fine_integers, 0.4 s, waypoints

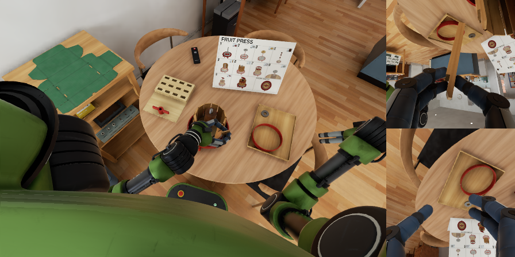R 492 -440 1000, 30 12 -95, -38 93 0, 55, tips 0 -36 145, 12 36 147, -12 35 147. L 371 -25 1035, 48 -70 -52, 86 49 14, 5, tips 0 11 143, 12 -12 146, -12 -9 145. Base. Camera 90 17 1619, 41 12 -90, 29 -96 0
49155,-43953,99978,-5407,27645,923,5471,0,-3620,14509,1151,3585,14690,-1152,3536,14679,37132,-2516,103529,11607,18189,-4733,459,0,1104,14305,1151,-1221,14636,-1151,-908,14550,0,0,0

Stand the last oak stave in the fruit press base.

49135,-43957,99987,-5405,27642,926,5487,0,-3689,14512,1152,3574,14697,-1151,3526,14686,34112,-1456,95372,12597,21492,-5650,0,0,-1114,13139,1151,1415,13191,-1151,1028,13550,-22,-8,4
